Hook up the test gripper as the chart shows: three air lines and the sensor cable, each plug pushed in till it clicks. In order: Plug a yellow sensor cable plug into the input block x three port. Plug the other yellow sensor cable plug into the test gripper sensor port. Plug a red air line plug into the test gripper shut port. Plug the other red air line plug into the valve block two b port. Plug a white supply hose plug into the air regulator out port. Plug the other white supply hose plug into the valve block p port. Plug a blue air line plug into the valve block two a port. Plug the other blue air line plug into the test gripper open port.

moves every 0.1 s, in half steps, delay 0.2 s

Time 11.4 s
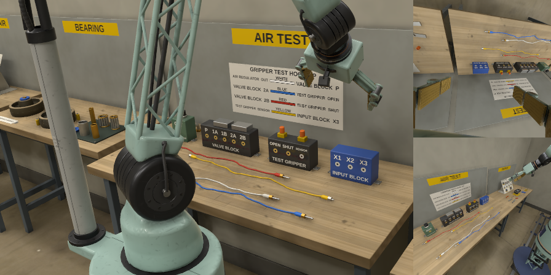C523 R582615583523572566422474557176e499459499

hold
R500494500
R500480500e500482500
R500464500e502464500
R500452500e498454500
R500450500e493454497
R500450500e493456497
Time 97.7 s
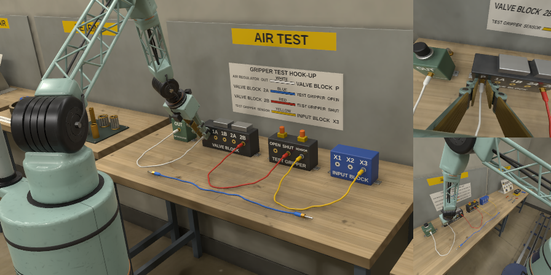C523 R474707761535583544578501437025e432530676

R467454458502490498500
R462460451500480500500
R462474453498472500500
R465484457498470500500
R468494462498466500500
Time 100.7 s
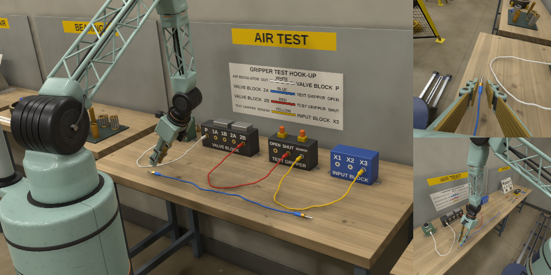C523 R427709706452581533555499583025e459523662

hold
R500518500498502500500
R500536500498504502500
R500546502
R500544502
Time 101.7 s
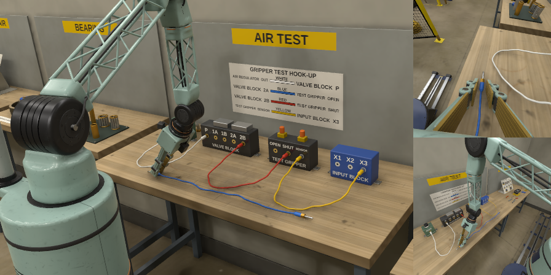C523 R427720706451581533557501582024e462534667

hold
R500500500500500500475
hold
hold
hold
hold
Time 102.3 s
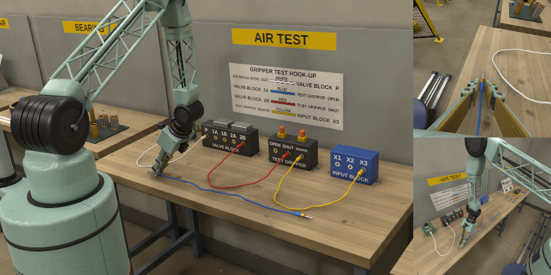C523 R427720706452581533557501582013e462534667

hold
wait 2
R506478501500502500500
R513454504500506500500
R525432506500518500500
R534428511500530500500
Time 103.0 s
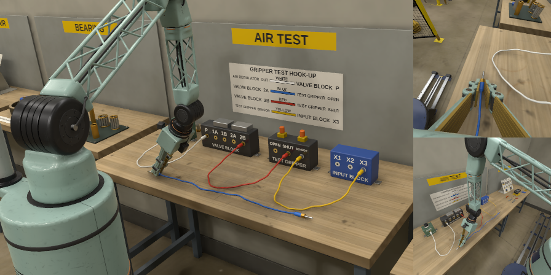C523 R428719707452581533557501582012e462533666

R540438512500534500500
R545452513500536498500
R551470516500538498500
R553480516500538500500
R555488514500538500500
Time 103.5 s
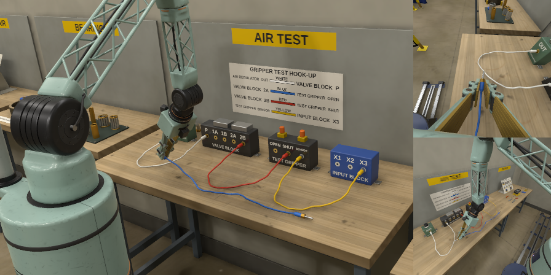C523 R437702709462581544576500564012e461517657

R553494514500540498500
R551498514499540496500
R549504515499538496500
R548504513499538496500
R548504513499540496500
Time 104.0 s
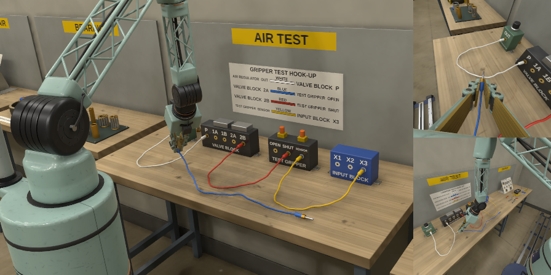C523 R451699713479581554594502534012e461513654

R548504513499540496500
R548504513499540496500
R550504513497540496500
R551504514497540496500
R551504514499540496500
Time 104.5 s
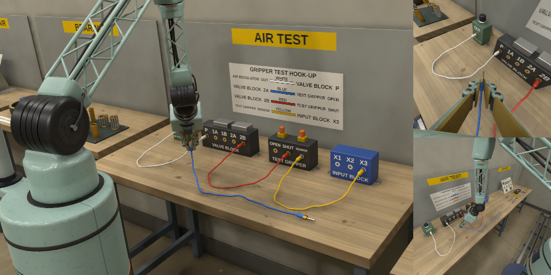C523 R464701716499582558600502500012e459514656

R551504514499540494500
R555504516497540494500
R558508520497540496500
R560510521497540496500
R559510525499536496500
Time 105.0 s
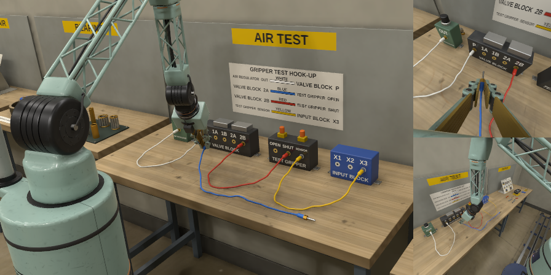C523 R479702720519582553594501465012e455515659

R553516528499530496500
R547518529499524496500
R532516525499514496500
R519514519
R508508511
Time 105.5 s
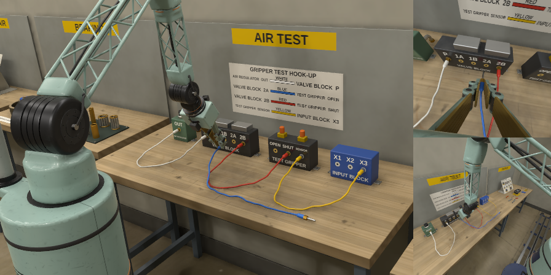C523 R494705726533583545580501439012e453520663

R503504504
hold
hold
hold
R500500500500502500500
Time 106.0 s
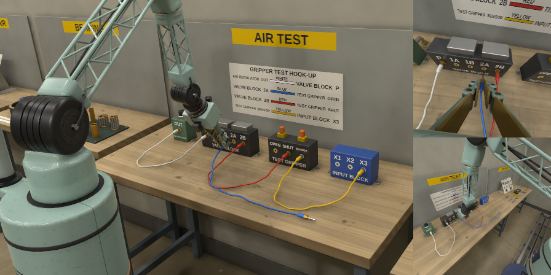C523 R496707729536582544578500438012e454523665

R500500502
R501500504
R503500506
R505500505502500500500
R507500507
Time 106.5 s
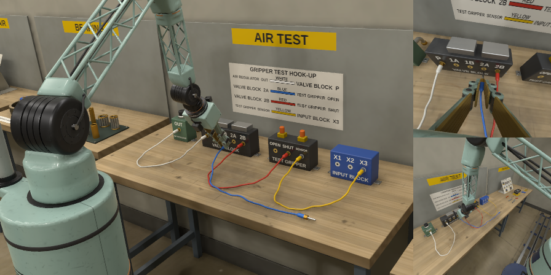C523 R496707729536583544578500437012e453523665

R505498507
R505500507
R505500505
R505500505
R505500505
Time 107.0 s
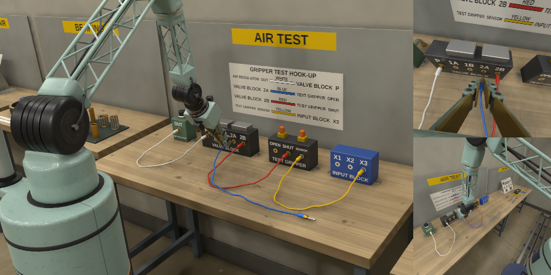C523 R498707731536582544578500437012e454524665

R505500505
hold
hold
hold
R507500509
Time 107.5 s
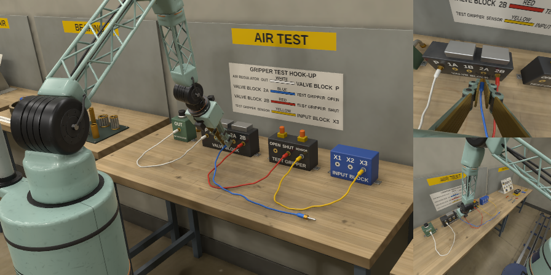C523 R499707732536582544578500437012e454524665

R515500518
R517500522
R520500523
R522498525502500500500
R525498529
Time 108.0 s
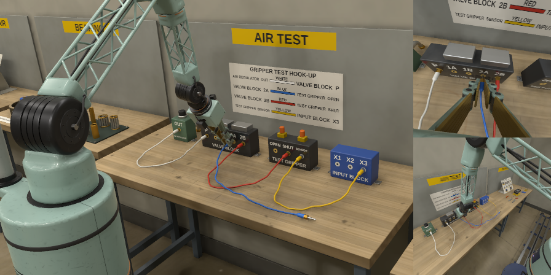C523 R501707735535583544578500437012e455525665

R520500523
R512498514
hold
hold
R505498507
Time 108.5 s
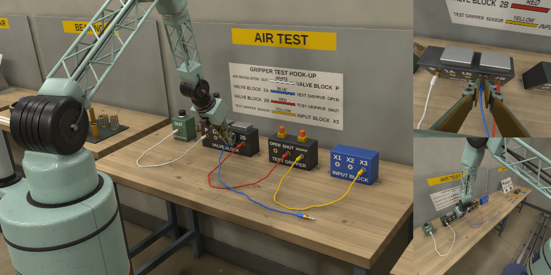C523 R503707737534583544578501437012e457526665

R500498500
R500498498
R500498500
hold
hold
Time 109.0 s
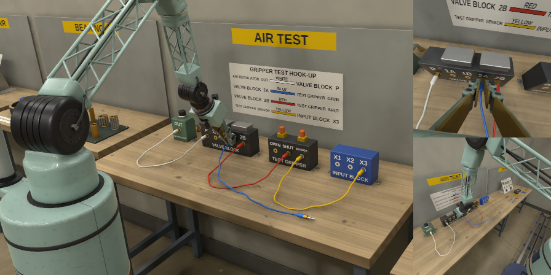C523 R503707737536582545578501437012e456526665

R500500498502500500513
hold
hold
hold
hold
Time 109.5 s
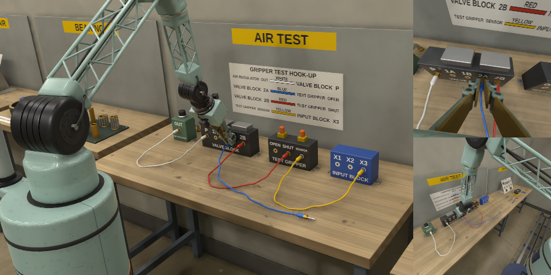C523 R503707737535582544578501437016e456526665

hold
R493482491
R488464476500502500500
R492450447500506500500
R505452424500512500500
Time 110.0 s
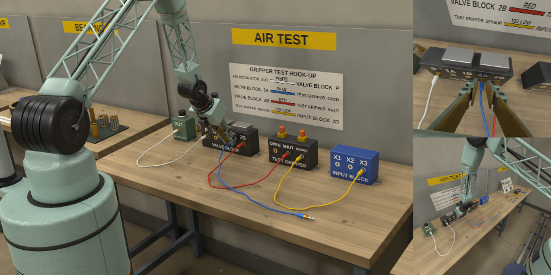C523 R502705736535582544577501437025e456524664

R521468410500520500500
R532484402498526500500
R541500401498530498500
R547504400498532498500
R546506402498536498500
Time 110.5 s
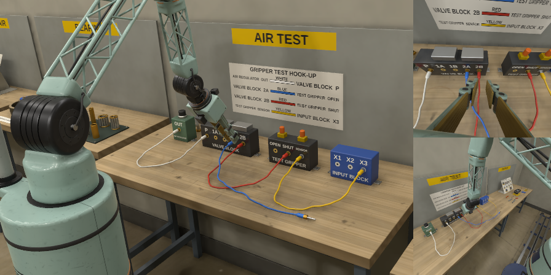C523 R506696714542582539567502425025e456512656

R546506402496538499500
R544504404496540499500
R542504407496540499500
R541504409495540497500
R539504413495540497500
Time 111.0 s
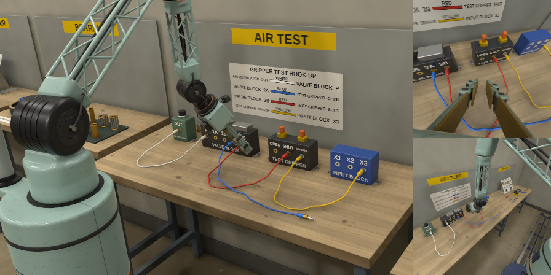C523 R517697688551582525540502408025e463511651

R539504413495540497500
R539504413496540499500
R539504413496540499500
R539504411498540498500
R539506411498538498500
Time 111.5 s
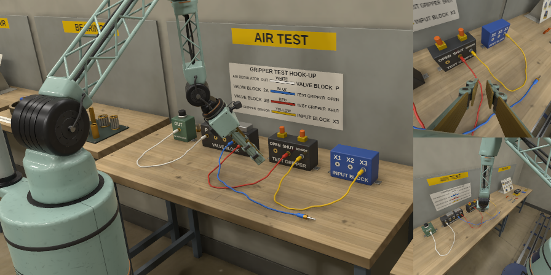C523 R528697665557582505507502400025e469511647

R539504409496538499500
R542504407496540499500
R542506405496540499500
R544508402496538499500
R544508402498536498500
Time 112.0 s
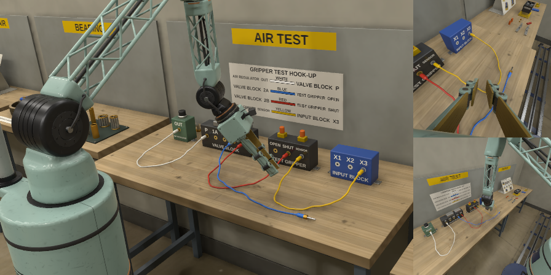C523 R538698641555582486473501404025e479512641

R544516402498532498500
R542524405496528499500
R536530420496524499500
R528532435498518498500
R521528452498512498500
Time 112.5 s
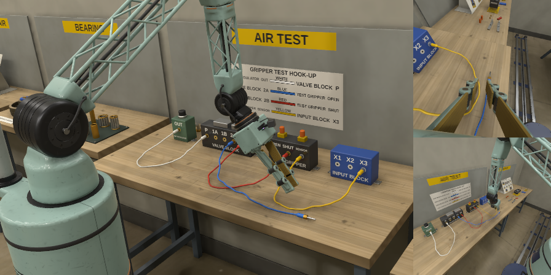C523 R550703616549582470447500415025e494516630

R516522469498506498500
R506512485
hold
R500500498
hold
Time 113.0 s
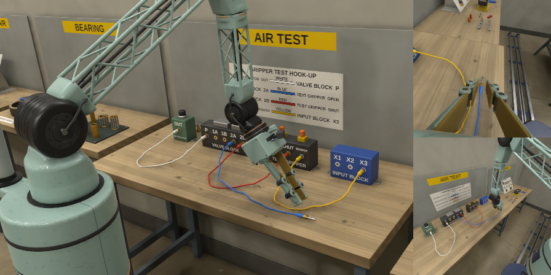C523 R554708607546582465440500420025e503522626

hold
hold
R502520500500502500500
R502540500500504498500
R504552499500504498500
R502546500
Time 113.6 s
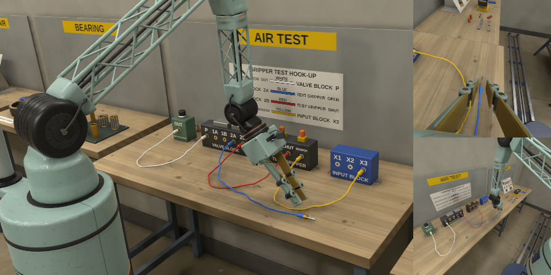C523 R554709607546581465440500420025e503523627

R500534500
R498524500
R500510500
R500504500
hold
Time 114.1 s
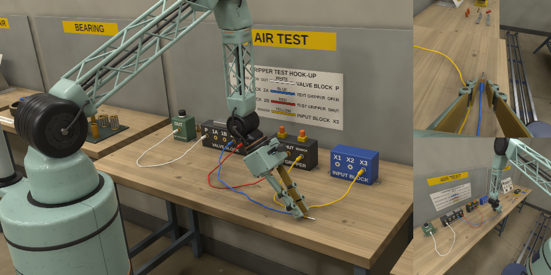C523 R554720606546581464438500421025e507534631

hold
R500500500500500500475
hold
hold
hold
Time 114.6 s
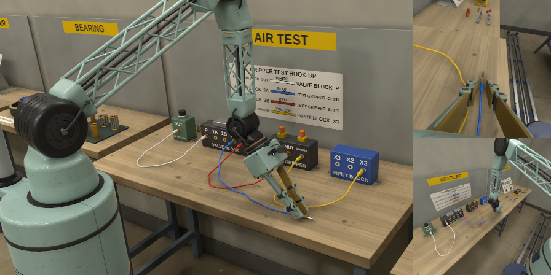C523 R554721606547581464439500421020e507535631

hold
hold
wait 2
R499478506
R498454514500498500500
R492428529500486502500
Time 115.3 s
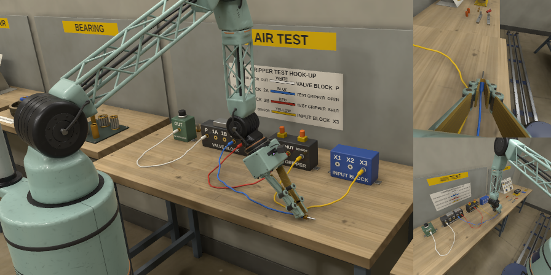C523 R554720606547581464439500421012e507535631

R490420542500474502500
R486428557500468500500
R486448565500464500500
R485472571500464500500
R483486571500464500500
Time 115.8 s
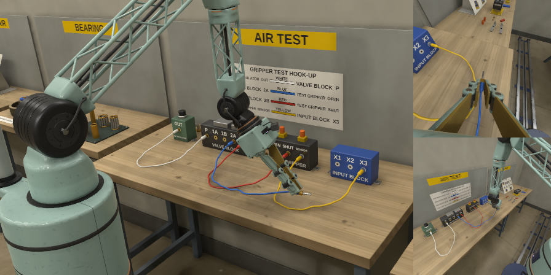C523 R551701619553581476459500409012e495515629

R485496571502462500500
R484502567502462502500
R484504565504462501500
R486504565504462501500
R485502563502462502500
